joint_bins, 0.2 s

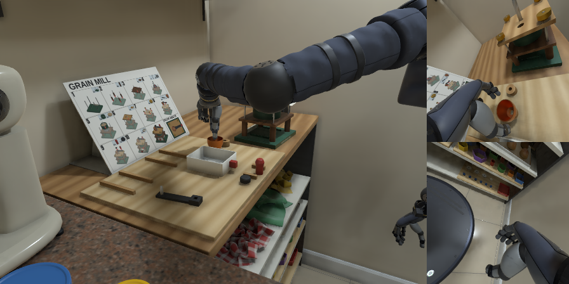R joints -24 11 -6 50 26 -11 -13, 96 -290 488, -37 0 -93, 93 0 -37, 60, tips 15 9 125, 21 84 126, 4 85 125, -12 85 122, -28 87 109. L joints 51 63 -57 90 87 -53 -22, 567 333 990, 0 0 -100, -77 64 0, 66, tips 15 -6 125, 24 -87 125, 6 -87 125, -10 -41 65, -22 -39 59. Torso joints 798. Camera -155 956 1308, 71 -61 -35, -65 -76 -1

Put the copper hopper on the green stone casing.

128 128 128 128 128 128 128 160 128 128 128 128 128 128 128 128 128 128 128 128 128 128 128 124 125 127 125 125 134 126 175 128 128 128 128 128 128 128 128 128 128 128 128 128 128 128 128
